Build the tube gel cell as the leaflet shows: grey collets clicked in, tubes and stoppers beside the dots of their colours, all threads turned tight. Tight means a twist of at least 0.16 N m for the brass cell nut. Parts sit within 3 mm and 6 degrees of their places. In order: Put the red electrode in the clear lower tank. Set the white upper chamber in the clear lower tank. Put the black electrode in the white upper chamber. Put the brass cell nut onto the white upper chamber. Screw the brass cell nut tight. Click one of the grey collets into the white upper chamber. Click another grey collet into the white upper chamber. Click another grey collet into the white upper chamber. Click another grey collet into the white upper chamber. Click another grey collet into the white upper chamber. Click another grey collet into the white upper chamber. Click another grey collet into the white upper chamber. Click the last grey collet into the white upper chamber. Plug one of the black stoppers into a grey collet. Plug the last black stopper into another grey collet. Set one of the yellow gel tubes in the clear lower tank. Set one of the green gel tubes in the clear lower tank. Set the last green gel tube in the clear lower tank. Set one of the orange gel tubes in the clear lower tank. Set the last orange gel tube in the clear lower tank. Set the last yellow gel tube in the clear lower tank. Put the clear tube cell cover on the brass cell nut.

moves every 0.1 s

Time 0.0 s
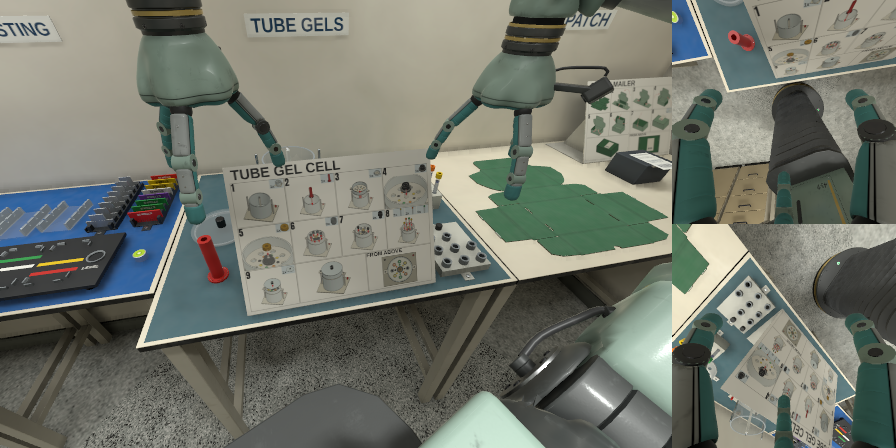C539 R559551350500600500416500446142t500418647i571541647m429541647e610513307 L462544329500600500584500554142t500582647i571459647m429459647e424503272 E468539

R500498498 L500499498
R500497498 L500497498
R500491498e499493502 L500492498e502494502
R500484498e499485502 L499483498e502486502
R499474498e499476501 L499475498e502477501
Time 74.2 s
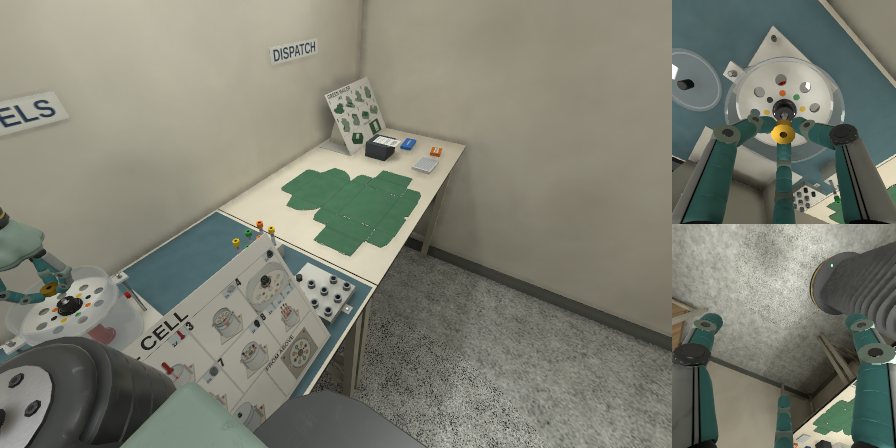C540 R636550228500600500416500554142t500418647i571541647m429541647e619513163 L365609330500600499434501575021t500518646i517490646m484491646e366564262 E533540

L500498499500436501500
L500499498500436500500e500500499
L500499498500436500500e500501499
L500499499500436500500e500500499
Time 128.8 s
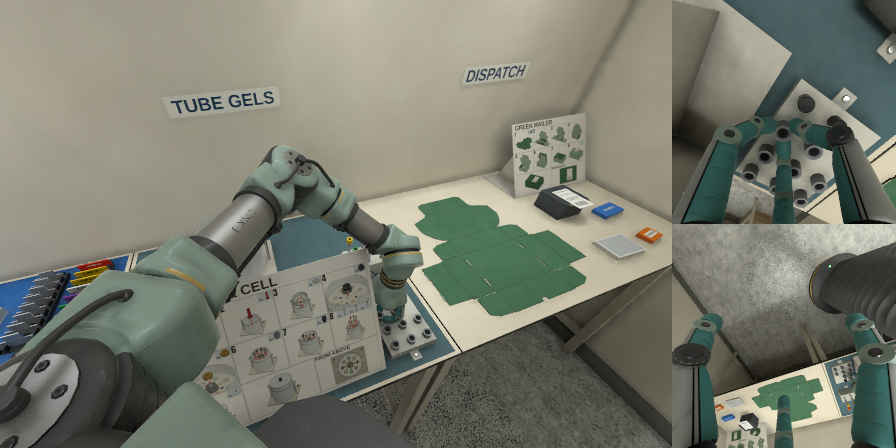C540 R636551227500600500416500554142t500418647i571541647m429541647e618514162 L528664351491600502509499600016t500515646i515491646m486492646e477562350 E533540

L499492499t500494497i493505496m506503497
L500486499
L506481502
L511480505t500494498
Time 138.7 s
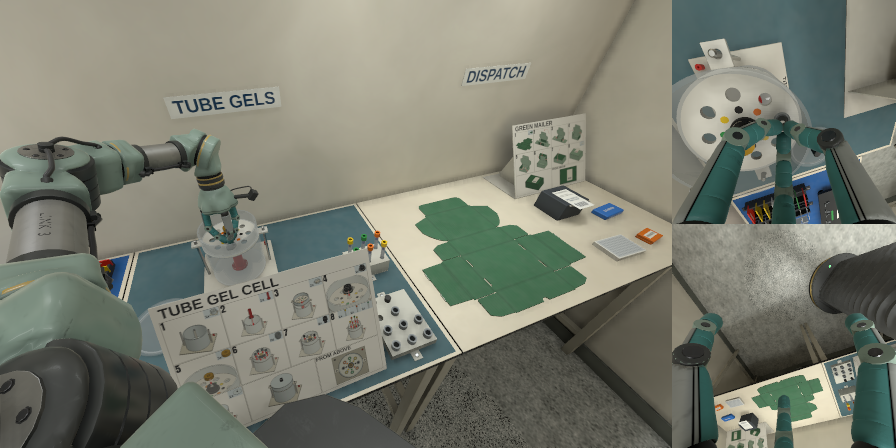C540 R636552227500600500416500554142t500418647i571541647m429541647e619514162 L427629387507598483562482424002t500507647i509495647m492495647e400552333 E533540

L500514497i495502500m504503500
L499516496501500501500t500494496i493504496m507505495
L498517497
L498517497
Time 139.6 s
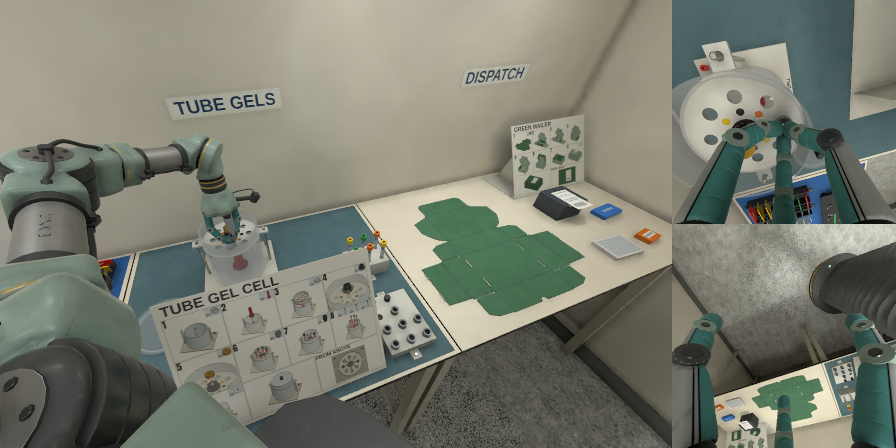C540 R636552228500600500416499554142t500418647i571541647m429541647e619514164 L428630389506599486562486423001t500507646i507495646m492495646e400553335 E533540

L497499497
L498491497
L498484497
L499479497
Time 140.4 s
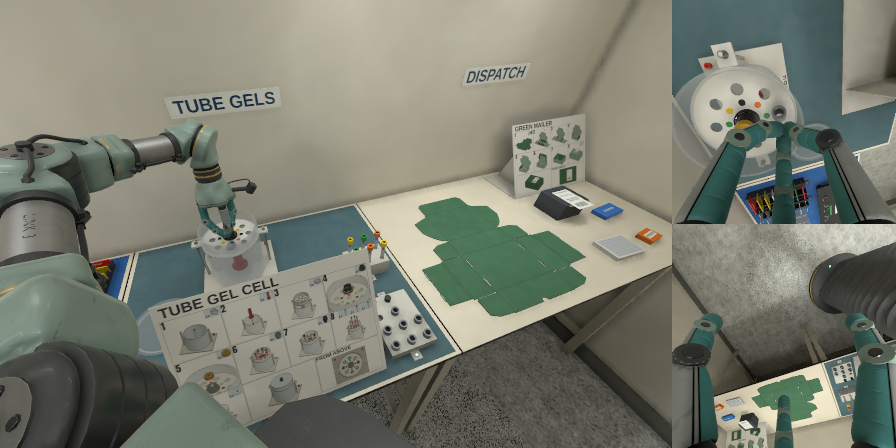C540 R636551227500600500416500554142t500418647i571541647m429541647e619514162 L427622387506599485562485423000t500506646i506496646m494496646e398551331 E533540

L500498500t500490495i489507493m512507492
Lt500492496i492505495m509506494
Lt500497499i498502499m503502498
L499498497t500499499i499501499m502501499
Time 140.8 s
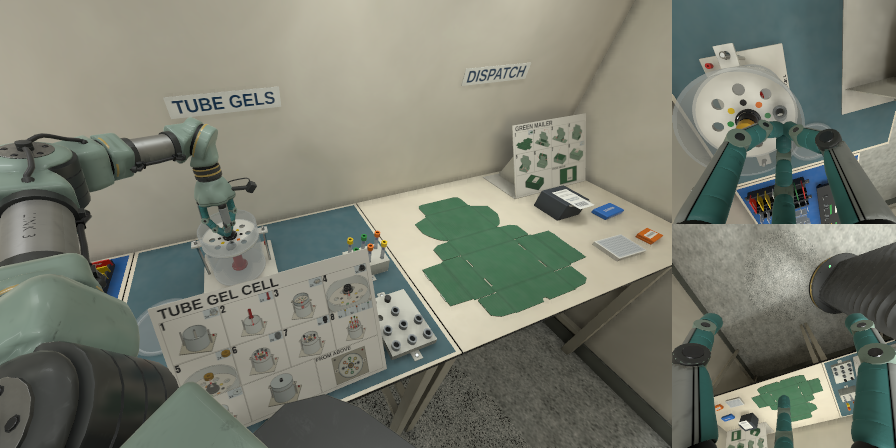C540 R636551227500600500416500554142t500418647i571541647m429541647e619514162 L427622387506599485562485423000t500506646i506496646m494496646e398551331 E533540

L497497493501500500500t500510501i508496501m493496501
L494495488503500501500t500531502i526485502m474485502
L489493478506500502500t500544500i537479501m463478501
L485492470509500503500t500536499i532482500m467481500
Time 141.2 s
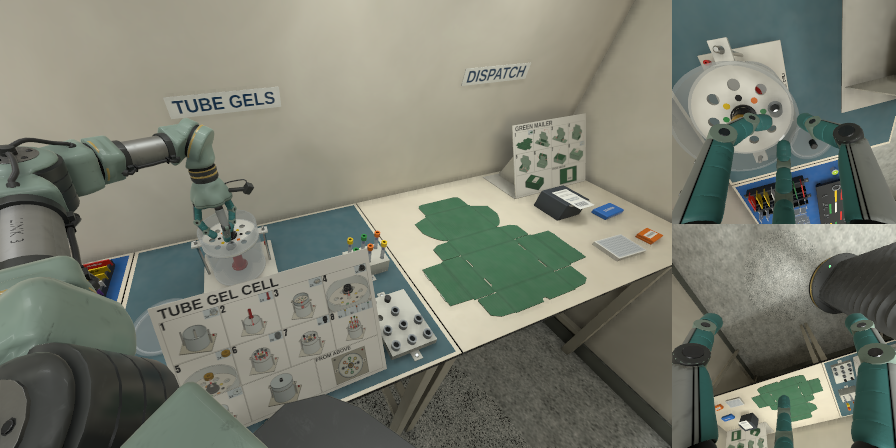C540 R636552227500600500416500554142t500418647i571541647m429541647e619514162 L425621383504599488562488423048t500534649i527484648m473484649e394551327 E533540

L483495466510500503500t500519498m481489498
L484500468510500503500
L489506477
L494508487503500501500
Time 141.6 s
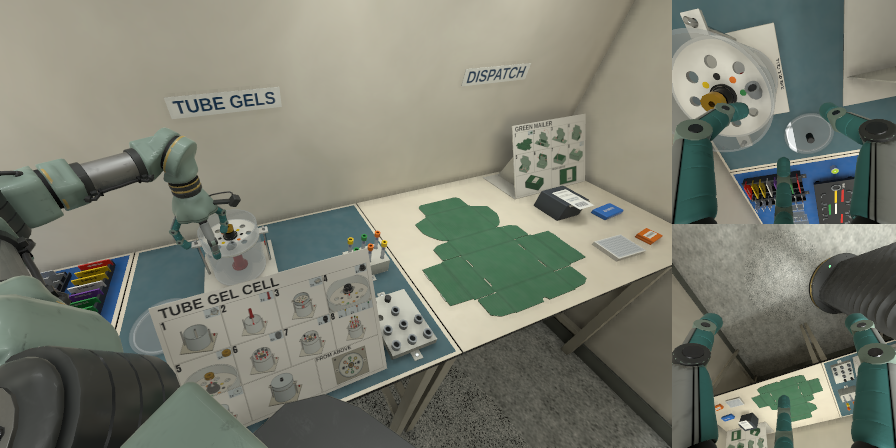C540 R636551227500600500416500554142t500418647i571541647m429541647e619514162 L420621374501600499563499422090t500553647i546474647m455473647e383557315 E533540

L498507496
hold
hold
hold
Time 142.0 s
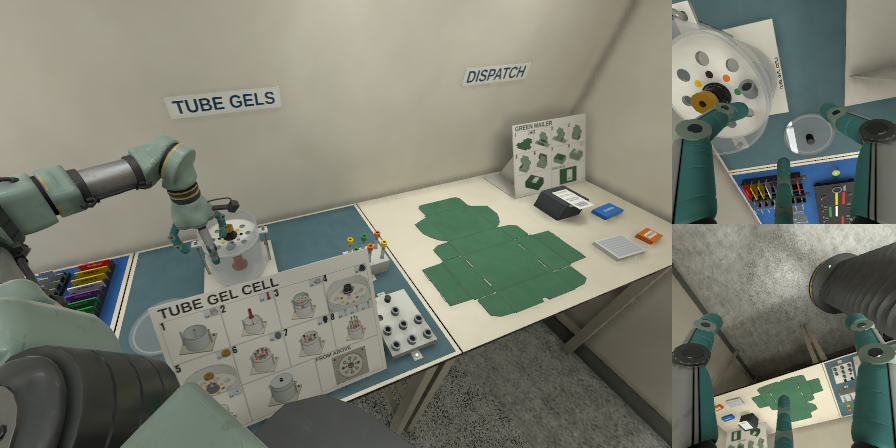C540 R636552227500600500416500554142t500418647i571541647m429541647e619514162 L420623373501600500563499422090t500553647i546473647m454473647e382558313 E533540

hold
hold
L500498498
L500501499
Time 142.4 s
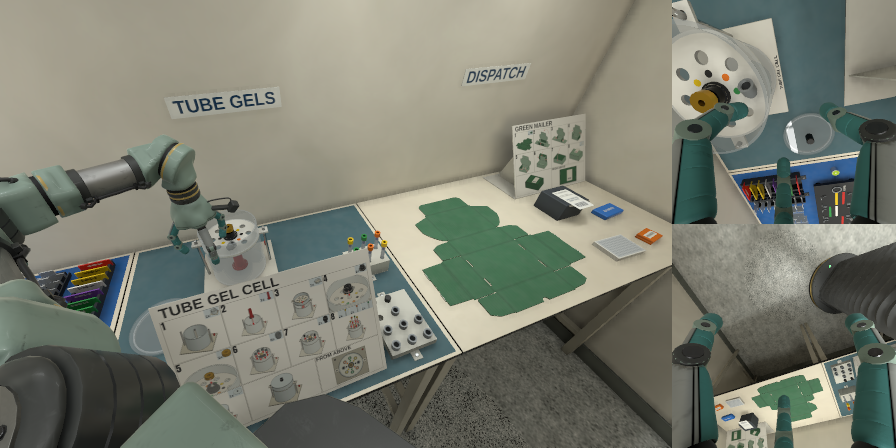C540 R636551227500600500416500554142t500418647i571541647m429541647e619514162 L420623373501600500563499422090t500553647i546473647m454473647e382558314 E533540

L500506499
L500512499501500501500
L499514498
L500513498
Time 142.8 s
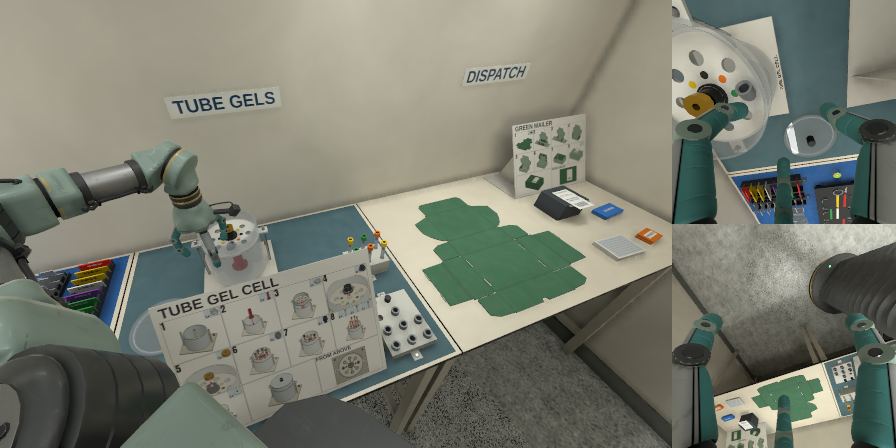C540 R636552227500600500416500554142t500418647i571541647m429541647e619514162 L420627373500600500563500422090t500553647i546473647m454473647e382558314 E533540

L500510498
L501507499
L502505500
L503503500
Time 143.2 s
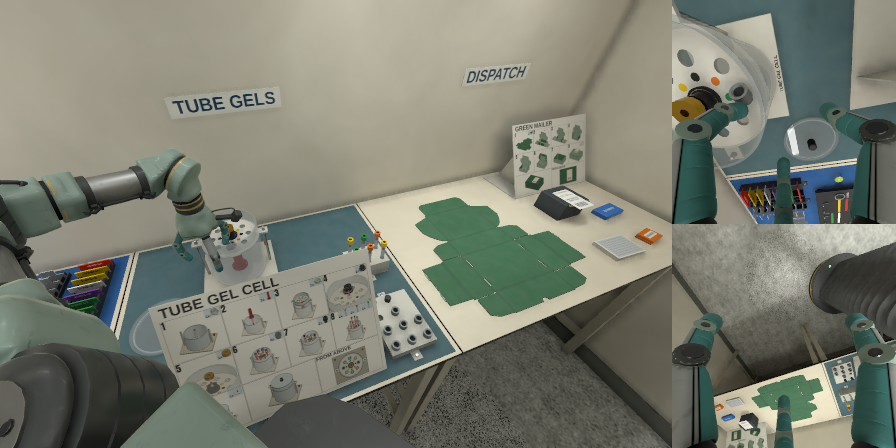C540 R636552227500600500416500554142t500418647i571541647m429541647e619514162 L420630373500600501563500422090t500553647i546473647m454473647e382558314 E533540

L505500501
L506498500
L506498501
L506497501
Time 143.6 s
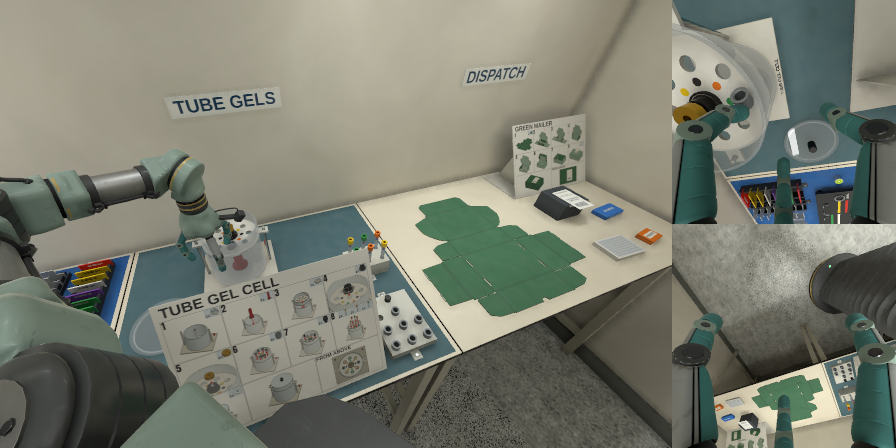C540 R636552227500600500416500554142t500418647i571541647m429541647e619514163 L422630373500600501563501422089t500553647i544473647m454473647e383557316 E533540

L506497502
L507497502i505500500
L507498501
L505495501i505500500
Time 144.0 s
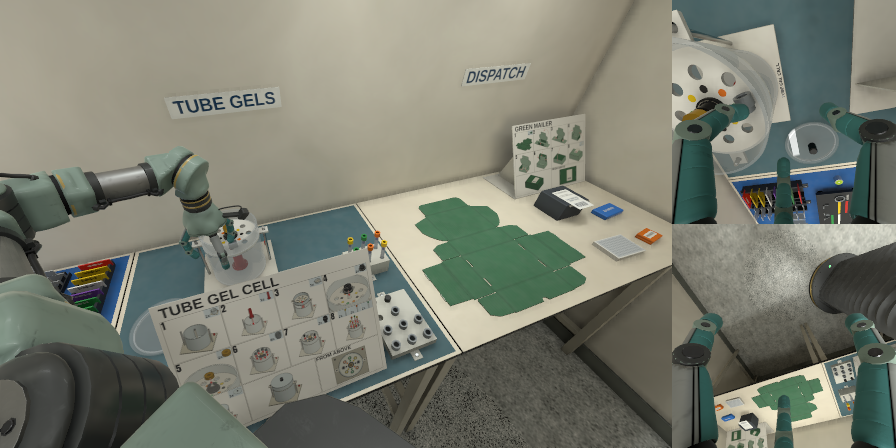C540 R636552228500600500416500554142t500418647i571541647m429541647e619514163 L424629374500600501563501422090t500553647i545473646m454473647e384557317 E533540

L503489500
L501483500
L500481499i499500500
L500485498i498500500
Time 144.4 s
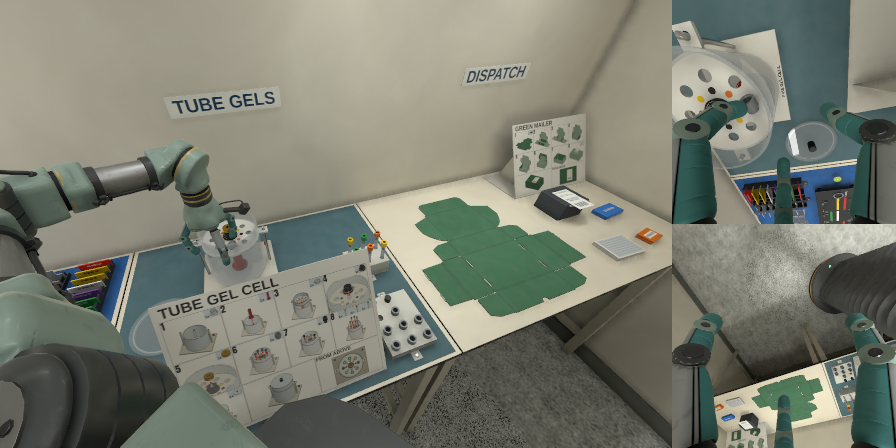C540 R636551227500600500416500554142t500418647i571541647m429541647e619514162 L425625374500600501563500422091t500553647i548474646m454473647e384556317 E533540

L500491498
hold
Li499500500
hold
hold
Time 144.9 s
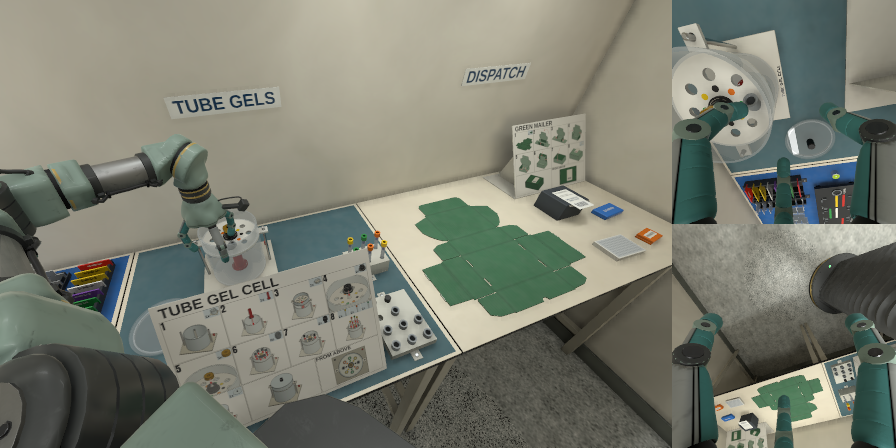C540 R636552227500600500416500554142t500418647i571541647m429541647e619514162 L425623374500600501563500422090t500553647i546474646m454473647e384556317 E533540

L496498497
L492498496
L486498494
L482499494
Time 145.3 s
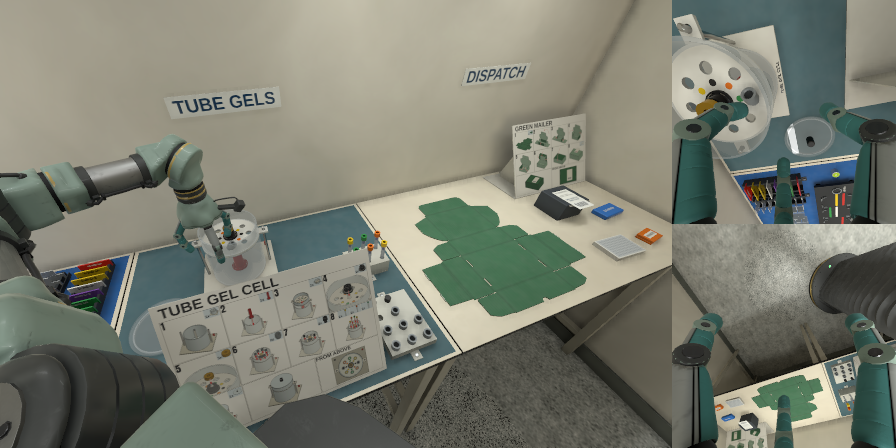C540 R636552227500600500416500554142t500418647i571541647m429541647e619514162 L422623373500600501563500422090t500553647i546474646m454473647e383557315 E533540

L483499494500499500500
L487499495
hold
hold
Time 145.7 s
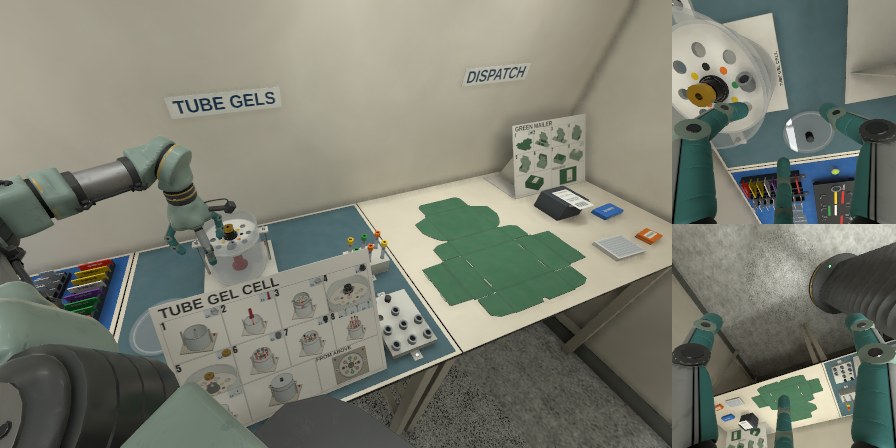C540 R636552227500600500416500554142t500418647i571541647m429541647e619514162 L418623372500600500563500423090t500553647i546474646m454473647e381558312 E533540

hold
hold
L500504499
L499509499
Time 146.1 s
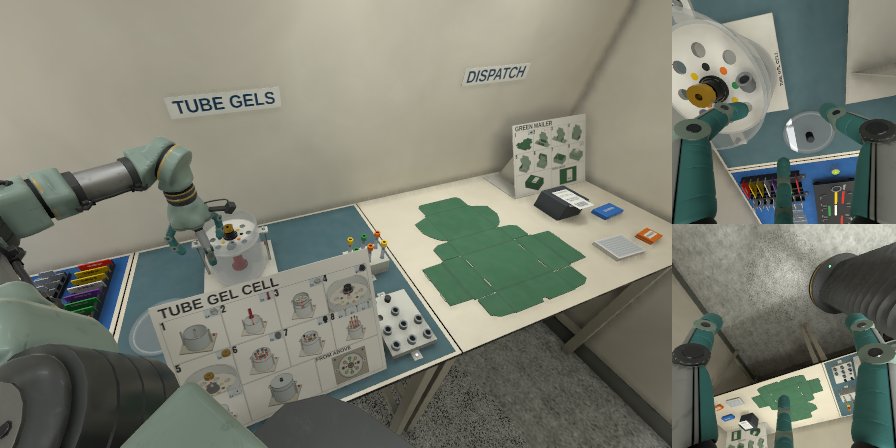C540 R636552227500600500416500554142t500418647i571541647m429541647e619514162 L418624372500600500563500423090t500553647i546474646m454473647e381558312 E533540

L499516499
L499518500
L500518500
L500514500
